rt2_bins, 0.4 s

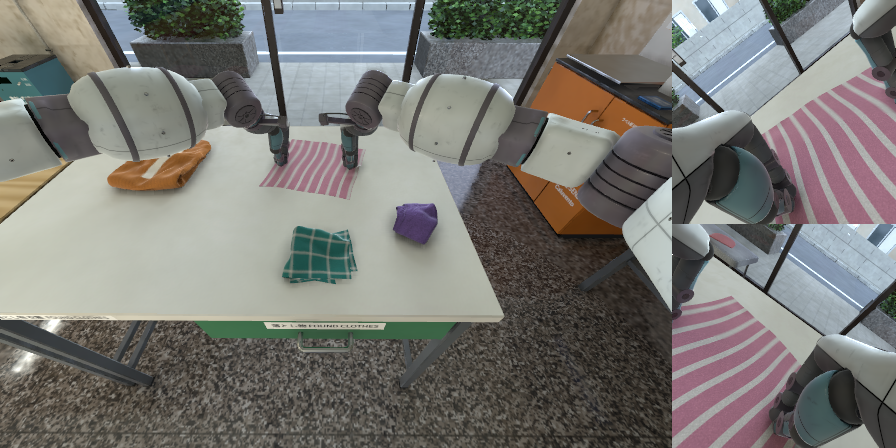R 900 -39 820, -3 0 -100, 100 7 -3, 0, tips 21 52 153, 32 62 155, 6 58 153. L 914 166 821, 2 -1 -100, -98 21 -2, 0, tips 20 -51 153, 28 -62 155, 6 -59 153. Base. Head 0 48. Camera 244 0 1271, 67 0 -74, 0 -100 0

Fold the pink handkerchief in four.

0 128 128 130 128 128 128 255 128 128 128 128 128 128 128 128 128 128 128 130 128 128 128 254 127 133 131 129 122 131 128 124 129 128 128 128 128 128
